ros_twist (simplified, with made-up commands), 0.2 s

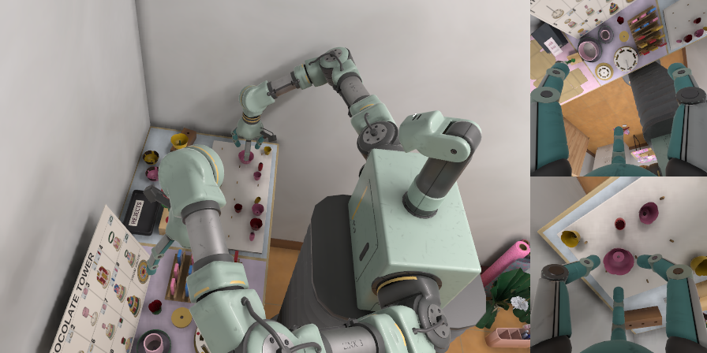R 353 -564 80, 0 0 -100, 87 49 0, 61, tips 0 -39 147, 33 19 147, -33 19 147. L 446 99 519, 0 0 -100, 0 -100 0, 142, tips 0 82 147, 71 -41 147, -71 -41 147. Base. Camera 381 515 1291, -6 -62 -78, -99 -4 11

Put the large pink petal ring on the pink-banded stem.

right_twist: {linear: {x: -0.001, y: -0.003, z: 0.000}, angular: {x: 0.00, y: 0.00, z: 0.00}}
right_gripper: {position: 0.061}
right_thumb: {thumb_x: 0.000, thumb_y: 0.000, thumb_z: 0.000}
right_index: {index_x: 0.000, index_y: 0.000, index_z: 0.000}
right_middle: {middle_x: 0.000, middle_y: 0.000, middle_z: 0.000}
left_twist: {linear: {x: 0.002, y: 0.002, z: -0.001}, angular: {x: 0.00, y: 0.00, z: 0.00}}
left_gripper: {position: 0.142}
left_thumb: {thumb_x: 0.000, thumb_y: 0.000, thumb_z: 0.000}
left_index: {index_x: 0.000, index_y: 0.000, index_z: 0.000}
left_middle: {middle_x: 0.000, middle_y: 0.000, middle_z: 0.000}
cmd_vel: {linear: {x: 0.000, y: 0.000}, angular: {z: 0.00}}
